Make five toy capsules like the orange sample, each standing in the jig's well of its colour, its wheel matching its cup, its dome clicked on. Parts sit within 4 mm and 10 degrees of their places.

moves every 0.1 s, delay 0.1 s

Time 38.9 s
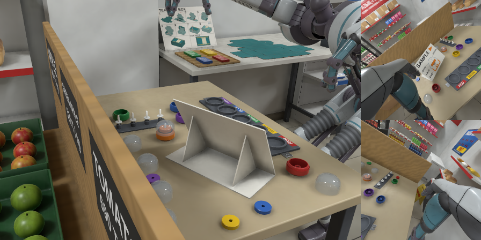C525 R513543572500600500403500476119t521486652i530630654m506630655e540521689 L603560426500600500597500524119t521514652i530370654m506370654e702590443

hold
B501502501
B502506504
B504513509
B505520514
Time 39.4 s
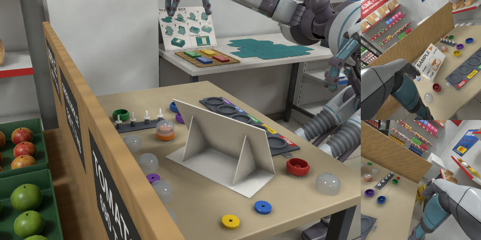C525 R513543569500600500403500475119t521486652i530630654m506630655e539521685 L605560423500600499597500525119t521514652i530370654m506370654e704590440

B507526517
B509530520
B510533522
B510535524
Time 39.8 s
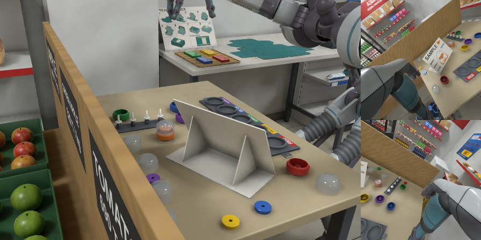C525 R515543549500600500405500470119t521486652i530630654m506630655e536521670 L614560408500600500595500530119t521514652i530370654m506370654e710590432

B510536524
B509536524
B509534523
B508530521
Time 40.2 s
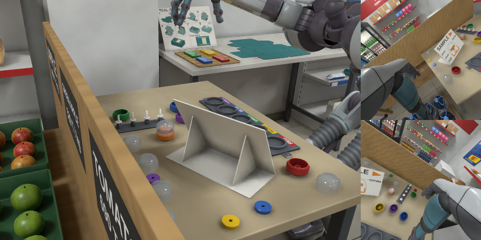C525 R521543518500600500407500463119t521486652i530630654m506630655e532521638 L630560386500600500593500537119t521514652i530370654m506370654e726590416

B507525517
B506520513
B504514509
B502507505
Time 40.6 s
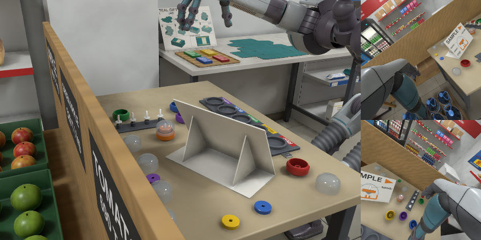C525 R525543502500600500409500459119t521486652i530630654m506630655e531521622 L640560374500600500591500541119t521514652i530370654m506370654e734590409

hold
hold
hold
hold
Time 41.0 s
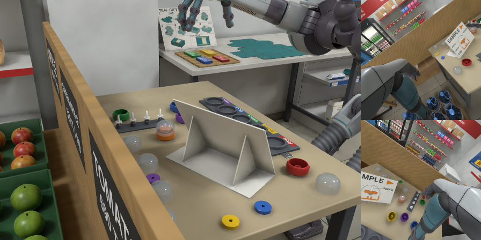C525 R525543502500600500409500459119t521486652i530630654m506630655e531521622 L640560375500600500591500541119t521514652i530370654m506370654e734590409

hold
R497503499500501500500t500502501i500498501m500498500 L497503502500501501500t500498501i500502501m500502500
R492506500500502500500t500504501i500497501 L493506506501502502500t500496501i500503501
R483512501500505500500t500517504i500490503m500494501 L488513511502504504500t500483504i500510503m500506501
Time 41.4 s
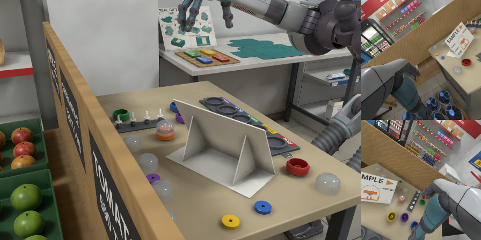C525 R524544501500600500408500460119t521488652i530628654m506629654e531522621 L639561375499600500592501540119t522512652i530372654m506371654e734591409

R476518500500507500500t500501500i500497500m500498500 L484520514503506508500t500499500i500503500m500502500
R468526499500509500500t500501500i500497500m500496500 L480529517505508511500t500499500i500503500m500505500
R463530498500510500500t500499499i500501499m500496500e496512498 L477534520507509513500t500501499i500499499
R459533499500512500500t500503500m500496500 L474537522508509514500t500497500m500504500
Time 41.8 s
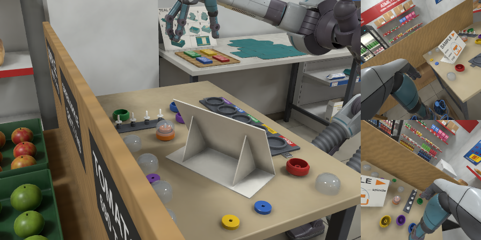C525 R511554501500600500404500472107t521493653i530618657m506624655e529526620 L630572383485599507594512531108t522507653i530382657m506376655e733605413

R458533500500512501500t500504500i500503498m500496500 L472537525508510514500t500496500i500497498m500505500
R458534500500512501500t500503500i500500498m500496500 L469535527507511511500t500497500i500500498m500505500
R458534499500512501500t500503500i500510498m500496500e496514492 L466533529506511508500t500497500i500490498m500505500
R458535500500512501500t500503500m500496500 L462527531503512503500t500497500m500505500
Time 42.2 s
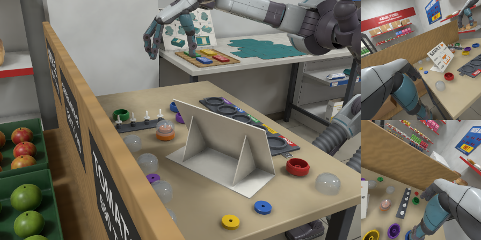C525 R494567501501600500401501489100t522498654i530619656m506619655e527533617 L617586394472594520595524518100t522502654i530381656m506382655e729621420

R459535500500512501500t500503500m500496500 L460522532499513498500t500497500m500505500
R459536500500512501500t500503500m500496500 L459514534494513494500t500497500m500505500
R460536499500512501500t500503500i500501500m500495500e496516485 L460511534492512492500t500497500i500499500m500505500
R463533500500510501500t500503500m500495500e498513487 L464508531491511492500t500497500m500505500
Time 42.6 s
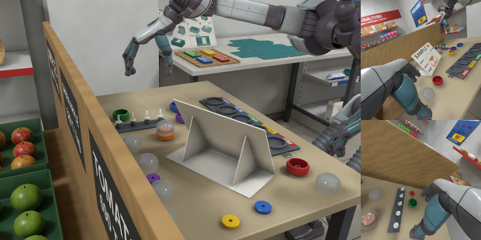C525 R477582501501600501400501506098t522502654i530627654m506614655e525540611 L600594408483597518598517498098t522498654i530373654m506388655e725612413

R468529499499509501500m500495499 L469507527491509493500e486455477
R472526500499508501500t500503499m500495499 L473506523491508494500t500497499m500505500e486457479
R477527500500507501500m500495500 L477509520493507495500e486465483
R479520499500506502500t500503500 L479508517494507497500t500497500e478486490
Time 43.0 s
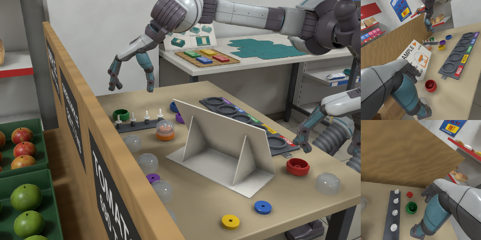C525 R465594500501600500402501518092t522506653i530628654m506608654e525546606 L589597418496600507599505485091t522494653i530372654m506393655e719592404

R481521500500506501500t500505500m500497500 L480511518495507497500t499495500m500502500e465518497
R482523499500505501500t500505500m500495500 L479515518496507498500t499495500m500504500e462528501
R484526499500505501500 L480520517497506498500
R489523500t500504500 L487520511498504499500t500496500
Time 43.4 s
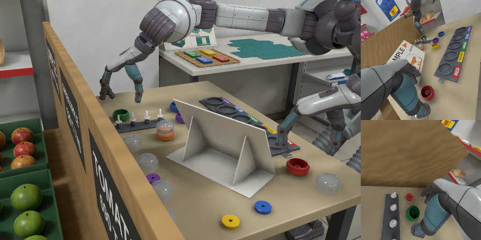C525 R457604500501600501403500526084t522510653i530628654m506603654e524551601 L581604425500600501597500475085t521490653i530372654m506397655e705600403

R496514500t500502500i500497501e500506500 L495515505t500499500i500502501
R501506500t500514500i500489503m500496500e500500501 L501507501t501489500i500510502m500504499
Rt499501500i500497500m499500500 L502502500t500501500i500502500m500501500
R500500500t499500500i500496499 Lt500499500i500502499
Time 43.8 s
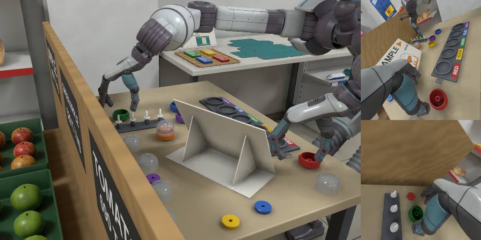C525 R456607500500600500404500526071t522519653i530620656m506600654e524552600 L580608426500600500596500473072t522483653i529382657m506400654e704602404

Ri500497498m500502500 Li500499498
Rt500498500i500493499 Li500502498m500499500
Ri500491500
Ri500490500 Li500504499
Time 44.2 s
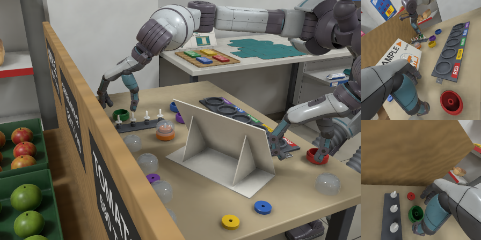C525 R456608500500600500404500526073t521514653i530614654m506602654e524552600 L579608426500600501596500473074t521486653i530384655m506399655e704602404

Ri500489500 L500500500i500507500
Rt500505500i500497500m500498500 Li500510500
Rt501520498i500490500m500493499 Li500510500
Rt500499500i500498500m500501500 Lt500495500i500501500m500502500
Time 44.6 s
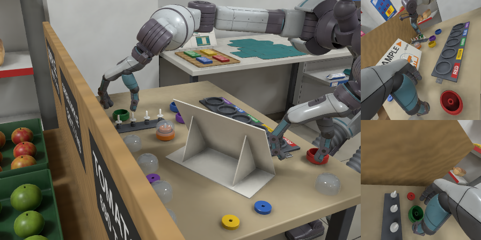C525 R456608500500600500404500526062t521520653i530605655m506600654e524552600 L579608426500600501596500473070t521486653i529394655m506398655e704602404

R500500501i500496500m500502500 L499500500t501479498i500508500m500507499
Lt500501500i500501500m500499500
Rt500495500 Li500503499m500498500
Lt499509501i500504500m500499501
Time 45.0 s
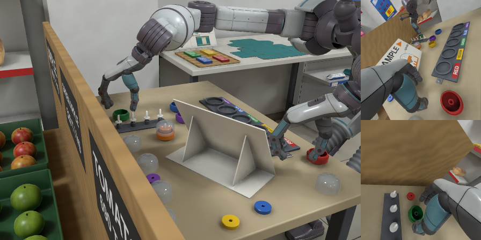C525 R456608500500600500404500526066t521515653i530601655m506601654e524552601 L579608426500600501596500473062t522481653i529397655m506400654e704602404

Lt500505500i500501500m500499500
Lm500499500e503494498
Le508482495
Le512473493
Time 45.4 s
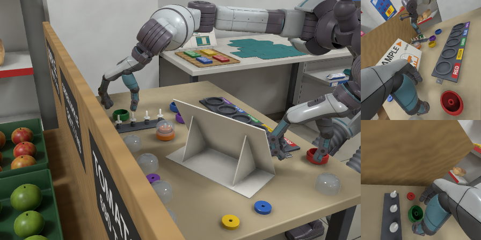C525 R456608500500600500404500526066t521514653i530601655m506601654e524552601 L579608426500600501596500473066t521485653i529399655m506399655e705599403

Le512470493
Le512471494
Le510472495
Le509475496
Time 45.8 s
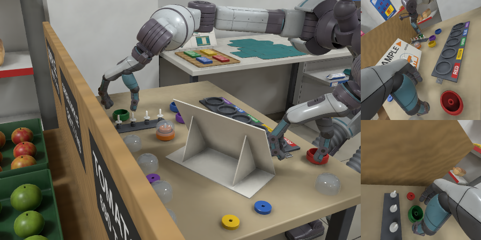C525 R456607500500600500404500526066t521514653i530601655m506601654e524552600 L579608426500600500596500473067t521485653i529398655m506398655e710587400

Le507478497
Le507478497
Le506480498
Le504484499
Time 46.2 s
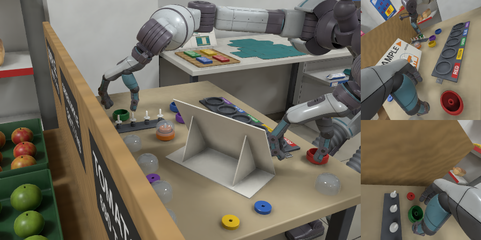C525 R456608500500600500404500526066t521514653i530601655m506601654e524552601 L579608427500600500596500473067t521485653i529398655m506398655e712579399

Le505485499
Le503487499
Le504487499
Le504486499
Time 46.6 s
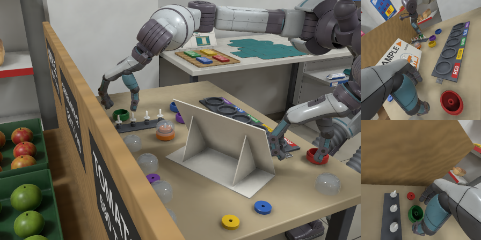C525 R456608500500600500404500526066t521514653i530601655m506601654e524552600 L579608427500600501596500473067t521485653i529398655m506398655e713573399

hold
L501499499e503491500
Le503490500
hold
